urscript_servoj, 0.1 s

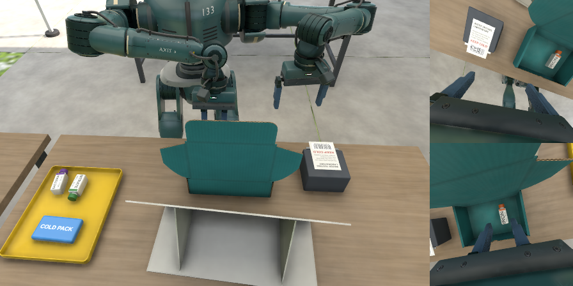R joints 108 5 -101 95 90 -81 98, 441 53 190, 30 -4 -95, -14 -99 0, 39. L joints 102 65 -85 114 -79 103 -130, 396 291 236, 0 0 -100, 0 -100 0, 110. Torso joints 348. Base. Camera 1003 28 731, -69 3 -72, 7 100 -3
servoj([1.8928, 0.0790, -1.7635, 1.6635, 1.5698, -1.4174, 1.7140]) # right
rq_move(164) # right
servoj([1.7764, 1.1417, -1.4770, 1.9889, -1.3745, 1.7908, -2.2680]) # left
rq_move(0) # left
set_torso([0.348])
set_base([0.000, 0.000, 0.0000])

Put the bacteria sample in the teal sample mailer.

servoj([1.8924, 0.0994, -1.7659, 1.6847, 1.5651, -1.4150, 1.7155]) # right
rq_move(139) # right
servoj([1.7776, 1.1402, -1.4765, 1.9885, -1.3735, 1.7922, -2.2666]) # left
